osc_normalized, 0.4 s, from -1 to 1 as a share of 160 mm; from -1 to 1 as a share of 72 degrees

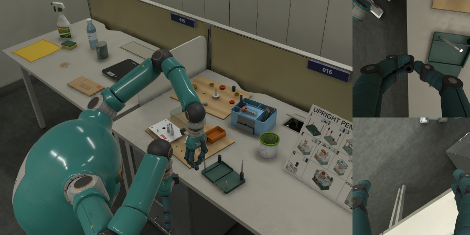R 343 -265 225, 0 0 -100, 0 100 0, 126, tips 0 -75 146, 12 74 147, -12 74 147. L 465 26 131, -2 -3 -100, 80 60 -4, 5, tips 0 11 146, 12 -10 147, -12 -12 147. Base. Camera 389 -1113 1196, 1 81 -59, 100 -6 -7

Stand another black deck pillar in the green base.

[0.000, 0.000, 0.000, 0.000, 0.000, 0.000, -1.00, 0.000, 0.000, 0.000, 0.000, 0.000, 0.000, 0.000, 0.000, 0.000, 0.439, -0.274, -0.084, -0.012, 0.005, 0.119, 1.00, 0.000, 0.000, 0.000, 0.000, 0.007, -0.003, 0.000, 0.009, -0.009, 0.000, 0.000, 0.000]
